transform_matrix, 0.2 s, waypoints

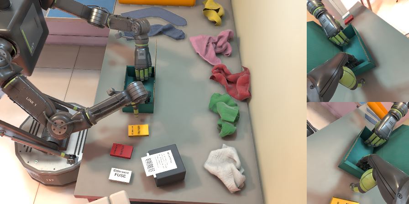R 527 -160 789, 1 -13 -99, 3 99 -13, 60, tips 15 9 124, 21 84 126, 4 84 125, -13 85 122, -28 87 110. L 517 50 789, -1 15 -99, -11 98 15, 46, tips 15 -16 124, 21 -77 125, 5 -77 125, -13 -78 121, -27 -80 110. Base. Camera 639 -933 1853, -3 61 -79, 100 6 0
right matrix: -1.000 0.027 0.005 0.527 0.026 0.991 -0.134 -0.160 -0.009 -0.134 -0.991 0.789; gripper: 0.060; thumb: 0.015 0.009 0.124; index: 0.021 0.084 0.126; middle: 0.004 0.084 0.125; ring: -0.013 0.085 0.122; little: -0.028 0.087 0.110
left matrix: -0.994 -0.113 -0.011 0.517 -0.113 0.983 0.147 0.050 -0.005 0.147 -0.989 0.789; gripper: 0.046; thumb: 0.015 -0.016 0.124; index: 0.021 -0.077 0.125; middle: 0.005 -0.077 0.125; ring: -0.013 -0.078 0.121; little: -0.027 -0.080 0.110
base: 0.000 0.000 0.000

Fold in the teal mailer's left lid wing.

right matrix: -1.000 0.017 0.001 0.527 0.017 0.997 -0.073 -0.157 -0.002 -0.073 -0.997 0.797; middle: 0.004 0.085 0.125; little: -0.028 0.086 0.109
left matrix: -0.995 -0.096 -0.008 0.517 -0.096 0.990 0.104 0.050 -0.002 0.104 -0.995 0.793; index: 0.021 -0.077 0.126; little: -0.027 -0.080 0.109
